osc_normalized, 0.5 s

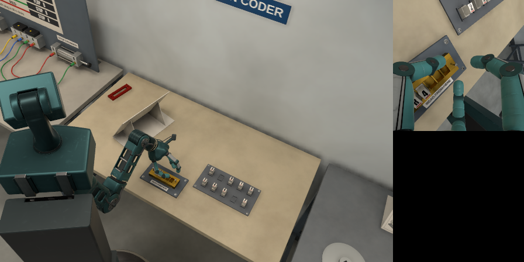R 311 -335 93, -38 -53 -76, -92 19 33, 45, tips 0 -31 152, 26 15 152, -27 16 153. Base. Camera -526 -262 1343, 64 -12 -76, -11 -99 7

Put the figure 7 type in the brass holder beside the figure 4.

[-0.314, -0.646, 0.001, -0.019, 0.005, -0.017, 0.38, 0.000, 0.000, 0.000, 0.000, 0.000, 0.000, 0.000, 0.000, 0.000, 0.000, 0.000, 0.000]
